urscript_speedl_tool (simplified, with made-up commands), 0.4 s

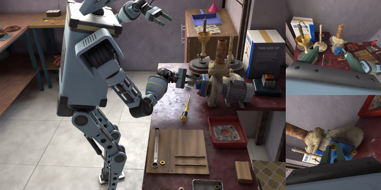R 269 862 1430, 98 15 -14, -20 75 -63, 18. L 109 593 1706, 79 39 -48, -52 0 -85, 90. Base. Camera 1773, -3 55 83, 100 6 0

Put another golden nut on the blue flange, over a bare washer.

right: speedl(in_tool([0.002, -0.002, 0.002, 0.00, 0.00, 2.09]), a=5)
right: rq_move(255)
left: speedl(in_tool([0.000, 0.000, 0.000, 0.00, 0.00, 0.00]), a=5)
left: rq_move(46)
set_base([0.000, 0.000, 0.000])
